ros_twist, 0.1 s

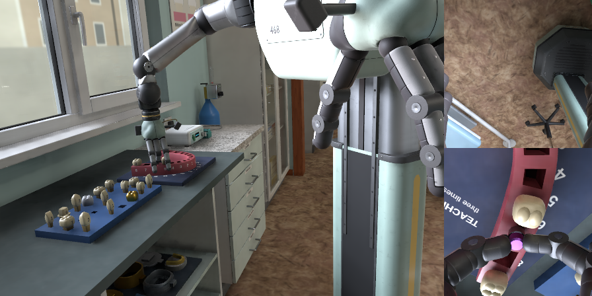R 298 -555 60, 1 0 -100, 7 100 0, 8, tips 0 -15 128, 23 78 145, 0 11 130, -23 79 145. L 353 434 312, 0 0 -100, 0 -100 0, 126, tips 0 76 145, 23 -74 147, 0 -74 147, -23 -74 147. Base. Camera 612 668 403, -41 -88 -24, -90 43 -7

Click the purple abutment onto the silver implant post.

right_twist: {linear: {x: 0.000, y: 0.000, z: 0.000}, angular: {x: 0.00, y: 0.00, z: 0.00}}
right_gripper: {position: 0.000}
right_thumb: {thumb_x: 0.000, thumb_y: 0.000, thumb_z: 0.000}
right_index: {index_x: 0.000, index_y: 0.000, index_z: 0.000}
right_middle: {middle_x: 0.000, middle_y: 0.000, middle_z: 0.000}
right_ring: {ring_x: 0.000, ring_y: 0.000, ring_z: 0.000}
left_twist: {linear: {x: 0.000, y: 0.000, z: 0.000}, angular: {x: 0.00, y: 0.00, z: 0.00}}
left_gripper: {position: 0.126}
left_thumb: {thumb_x: 0.000, thumb_y: 0.000, thumb_z: 0.000}
left_index: {index_x: 0.000, index_y: 0.000, index_z: 0.000}
left_middle: {middle_x: 0.000, middle_y: 0.000, middle_z: 0.000}
left_ring: {ring_x: 0.000, ring_y: 0.000, ring_z: 0.000}
cmd_vel: {linear: {x: 0.000, y: 0.000}, angular: {z: 0.00}}
